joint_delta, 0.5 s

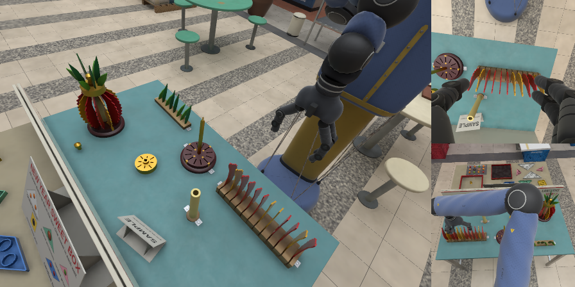R joints 127 20 -124 109 -59 27 88, 716 -42 383, -1 1 -100, 4 100 1, 115, tips 0 -72 177, 15 66 178, -15 66 178. Torso joints 795. Base. Camera 1217 12 813, -55 -36 -76, -66 74 13

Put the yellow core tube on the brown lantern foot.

R444520477394482487393464t500516500i500477500m500477500 T499 B500500500
